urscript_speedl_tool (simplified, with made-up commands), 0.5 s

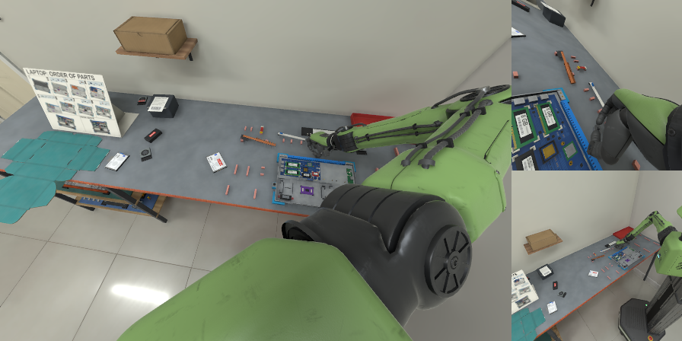R 253 633 480, -1 100 2, -39 -3 92, 5, tips 18 31 107, 18 60 108, 6 43 71, -10 41 63. Base. Camera 694, 0 86 52, 100 0 0

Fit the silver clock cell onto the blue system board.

speedl(in_tool([0.004, 0.005, 0.000, 0.01, -0.02, -0.02]), a=5)
rq_move(246)
set_thumb([0.000, 0.000, 0.000])
set_index([0.000, 0.000, 0.000])
set_middle([0.000, 0.000, 0.000])
set_ring([0.000, 0.000, 0.000])
set_base([-0.073, 0.001, -0.074])
